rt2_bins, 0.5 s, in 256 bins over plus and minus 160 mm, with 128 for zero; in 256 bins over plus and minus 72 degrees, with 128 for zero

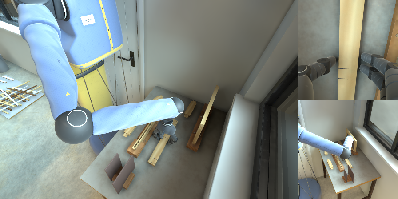R 692 -54 25, 0 0 -100, -99 -15 0, 57, tips 0 -41 176, 15 39 178, -15 39 178. Base. Camera 921 -528 929, -42 55 -72, 79 62 2

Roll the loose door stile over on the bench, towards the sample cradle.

0 128 128 128 128 128 128 213 128 148 124 128 111 125 128 111 125 128 128 128
